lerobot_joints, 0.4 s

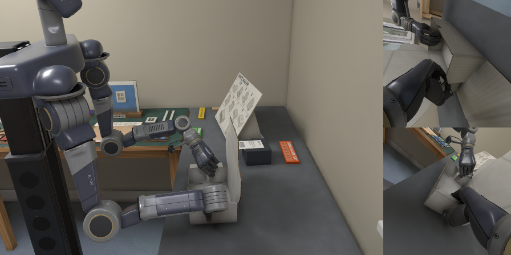R joints 47 27 -51 74 68 -86 -84, 450 -143 31, 1 19 -98, 8 98 19, 4, tips 16 41 120, 21 59 124, 5 61 123, -12 63 120, -27 64 109. L joints 13 8 -14 89 45 -67 -111, 508 91 47, 61 -5 -79, 5 100 -2, 0, tips 18 -37 107, 19 -51 108, 6 -45 62, -10 -43 56, -22 -42 51. Torso joints 601. Base. Camera 354 -1031 749, 6 91 -40, 100 -9 -5
{"right_j1.pos": 46.6, "right_j2.pos": 26.6, "right_j3.pos": -51.0, "right_j4.pos": 73.9, "right_j5.pos": 68.1, "right_j6.pos": -86.3, "right_j7.pos": -84.4, "right_grip.pos": 4, "right_thumb_x.pos": 15.8, "right_thumb_y.pos": 41.1, "right_thumb_z.pos": 120.1, "right_index_x.pos": 21.1, "right_index_y.pos": 59.3, "right_index_z.pos": 123.5, "right_middle_x.pos": 4.7, "right_middle_y.pos": 60.7, "right_middle_z.pos": 123.3, "right_ring_x.pos": -12.4, "right_ring_y.pos": 63.2, "right_ring_z.pos": 120.4, "right_little_x.pos": -27.4, "right_little_y.pos": 63.7, "right_little_z.pos": 109.0, "left_j1.pos": 13.1, "left_j2.pos": 8.3, "left_j3.pos": -14.0, "left_j4.pos": 88.9, "left_j5.pos": 45.3, "left_j6.pos": -67.1, "left_j7.pos": -111.2, "left_grip.pos": 0, "left_thumb_x.pos": 18.1, "left_thumb_y.pos": -36.9, "left_thumb_z.pos": 106.7, "left_index_x.pos": 19.2, "left_index_y.pos": -50.8, "left_index_z.pos": 107.9, "left_middle_x.pos": 6.4, "left_middle_y.pos": -44.8, "left_middle_z.pos": 62.4, "left_ring_x.pos": -10.5, "left_ring_y.pos": -43.1, "left_ring_z.pos": 55.8, "left_little_x.pos": -22.1, "left_little_y.pos": -42.1, "left_little_z.pos": 51.0, "t1.pos": 600.9, "forward.pos": 0.0, "left.pos": 0.0, "turn_left.pos": 0.0}

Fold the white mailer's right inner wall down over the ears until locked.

{"right_j1.pos": 46.6, "right_j2.pos": 26.5, "right_j3.pos": -50.9, "right_j4.pos": 74.0, "right_j5.pos": 68.2, "right_j6.pos": -86.2, "right_j7.pos": -84.3, "right_grip.pos": 0, "right_thumb_x.pos": 19.7, "right_thumb_y.pos": 68.2, "right_thumb_z.pos": 106.0, "right_index_x.pos": 20.0, "right_index_y.pos": 41.4, "right_index_z.pos": 116.6, "right_middle_x.pos": 4.7, "right_middle_y.pos": 51.7, "right_middle_z.pos": 120.3, "right_ring_x.pos": -11.5, "right_ring_y.pos": 57.8, "right_ring_z.pos": 119.8, "right_little_x.pos": -26.5, "right_little_y.pos": 58.7, "right_little_z.pos": 108.0, "left_j1.pos": 13.1, "left_j2.pos": 8.3, "left_j3.pos": -14.0, "left_j4.pos": 88.8, "left_j5.pos": 45.3, "left_j6.pos": -67.0, "left_j7.pos": -111.4, "left_grip.pos": 0, "left_thumb_x.pos": 19.0, "left_thumb_y.pos": -47.9, "left_thumb_z.pos": 100.7, "left_index_x.pos": 22.2, "left_index_y.pos": -38.7, "left_index_z.pos": 98.9, "left_middle_x.pos": 6.4, "left_middle_y.pos": -44.9, "left_middle_z.pos": 62.4, "left_ring_x.pos": -10.2, "left_ring_y.pos": -42.6, "left_ring_z.pos": 55.9, "left_little_x.pos": -21.7, "left_little_y.pos": -42.1, "left_little_z.pos": 51.2, "t1.pos": 601.0, "forward.pos": 0.0, "left.pos": 0.1, "turn_left.pos": 0.0}
